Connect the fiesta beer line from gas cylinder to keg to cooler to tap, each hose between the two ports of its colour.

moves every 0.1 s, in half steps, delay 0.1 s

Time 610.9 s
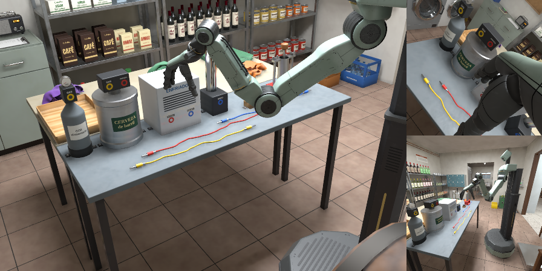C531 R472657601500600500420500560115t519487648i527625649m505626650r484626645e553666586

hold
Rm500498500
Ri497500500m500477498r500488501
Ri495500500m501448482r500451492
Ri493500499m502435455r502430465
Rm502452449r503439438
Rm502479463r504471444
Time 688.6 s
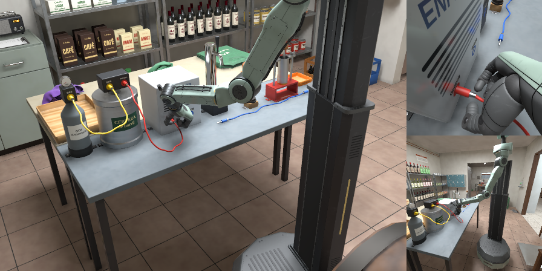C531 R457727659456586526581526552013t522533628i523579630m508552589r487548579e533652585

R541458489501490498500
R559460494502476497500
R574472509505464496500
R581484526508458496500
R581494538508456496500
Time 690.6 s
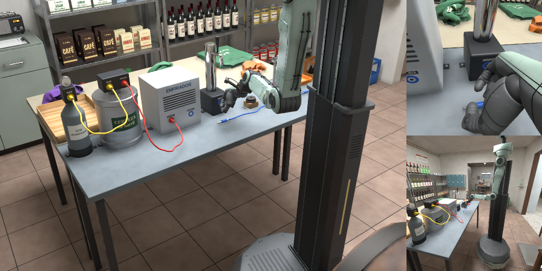C531 R516724686452587490489506599013t522533628i523579630m508552589r487548579e567659581

R542528538504472501500
R538536537504474501500
R523542527504478501500
R508544517504484501500
R500528507503492499500
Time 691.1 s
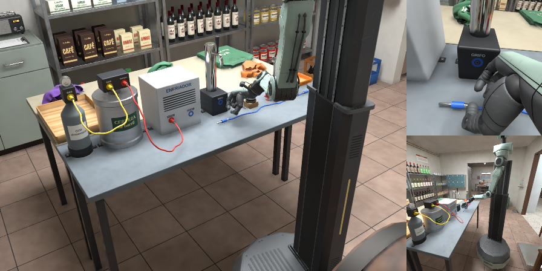C531 R524732694454587482467502594013t522533628i523579630m508552589r487548579e569656596

R500508500
R501500498501500498500
hold
R497502498
R486508493
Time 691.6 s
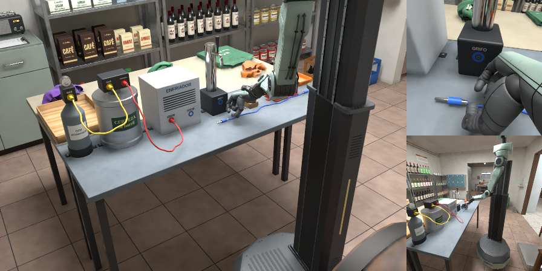C531 R525736695455587482463500593013t522533628i523579630m508552589r487548579e569655600

R476514489
R479522488501502498500
R490528493
R497526498
R499520502
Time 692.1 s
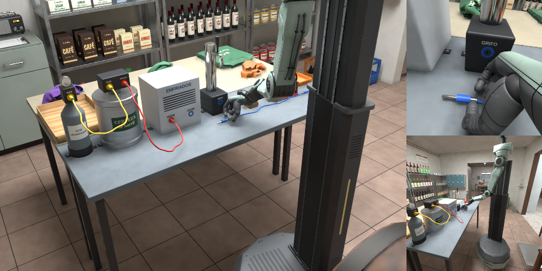C531 R520741693455588482464500593013t522533628i523579630m508552589r487548579e567654600

R500514500
hold
hold
R499502502t499501501i500499501
R499502504t499504501i500496501
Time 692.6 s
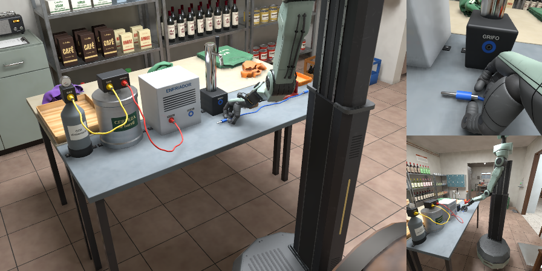C531 R520743693455588483464500593013t523534628i523579630m508552589r487548579e567654602

Ri500496500
Rt499504500i500495500
Rt499503500i500495500
Ri501495500
Rt499502500i501495500
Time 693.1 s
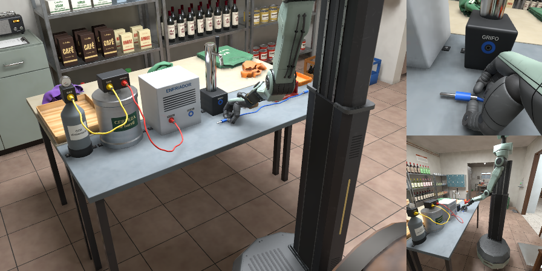C531 R520743694455588483464500593005t523538629i524572631m508552589r487548579e567654602

Rt499502500i500495500
Rt499503500i500495500
Rt499504500i500495500
Rt500502499i501498498
Rt500506497i501494496m500500497r500501497
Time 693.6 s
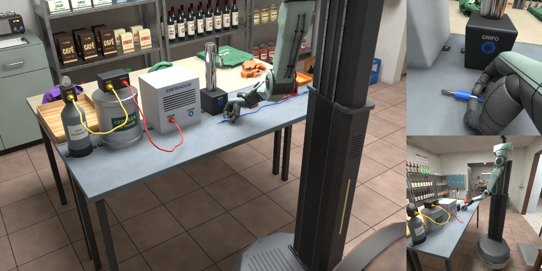C531 R520743694455588483464500593000t523540629i525566631m508552589r487548579e567654602

Rt500511494i502490493m500500496r500500496
Rt501512494i502489494
Rt501511495i502490495m500500496r500500497
R500498500t501510497i502491496m500500496r500500497
R500488500t500506498i501495498m500500496r500500497
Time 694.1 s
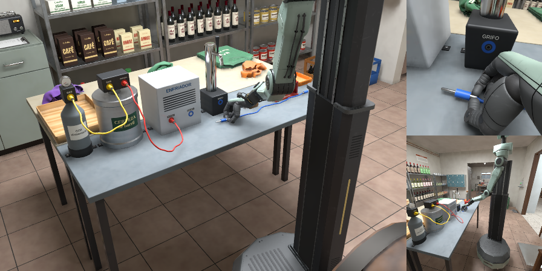C531 R520743694455588483464500593000t523542627i525564629m508552584r487549575e567654602

R498478496499502502500t500505498m500500496r500501497
R485466480499508502500t500506498i500494498m500500496r500501497
R471462461496516502500r500501497
R463470451496522502500i501493497m500501497r500501497
R460482452495526504500t501509496i502492495
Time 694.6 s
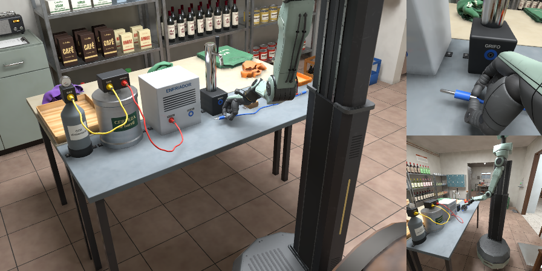C531 R516736688453587485473502596000t522542629i525565631m508552578r487550570e567658587

R465492459494528506500t501510496i502490495m500501498r500501498
R471498468494528506500t501512495i502489494m500501499r500502499
R476500472494528506500t502513494i502488493
R479498474494526506500t502514493i503487492
R480498477494524506500t502514493
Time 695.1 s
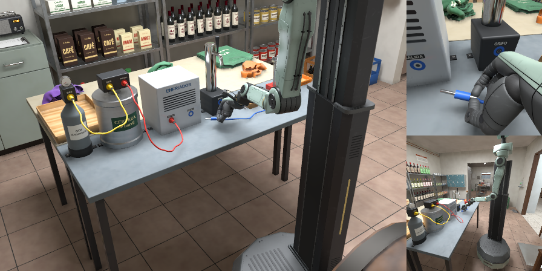C531 R507734679447584494499507600000t522542629i525564631m508554576r487552568e568660573

R480500479496524507500
R483500482496524507500
R485502483497524505500
R484500484497524505500t502513494i503488493
R484502484497522505500t501512495i502489494
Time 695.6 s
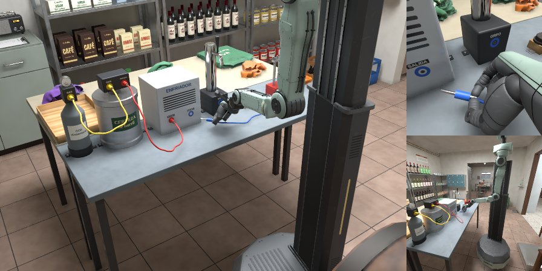C531 R502734674442581503521511597000t522542629i525564631m508554576r487552568e569660568

R484502484497522505500t501510496i502490495
R484502484497524505500t501509496i502491495m500500499r500500499
R483502486496524507500t501507496i501493496
R483502486496524507500
R483502486498524506500t501507497
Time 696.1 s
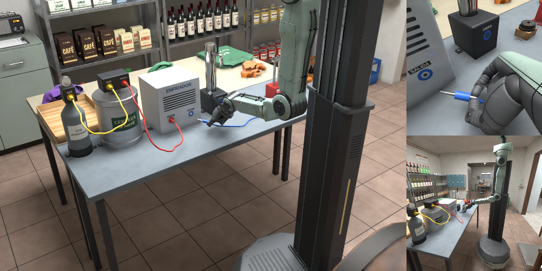C531 R497734670440579514541516590000t521542629i525564631m508554575r487552567e569660566

R483502486498526506500
R482502488497528508500
R480504487497530508500
R479506488497532508500
R478506490499532509500
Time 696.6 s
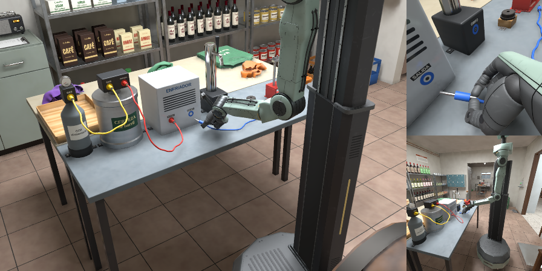C531 R492735667441575529563520575000t521542629i525564631m508554575r487552567e567660569

R481506497500526507500
R484508502498520506500
R491504503498512503500
hold
hold
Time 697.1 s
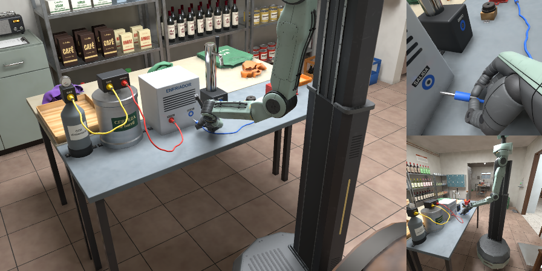C531 R488736667444572540575524562000t521542629i525564631m508554575r487552567e562660572

hold
R502496516
R502490530
R495488528
R489490519
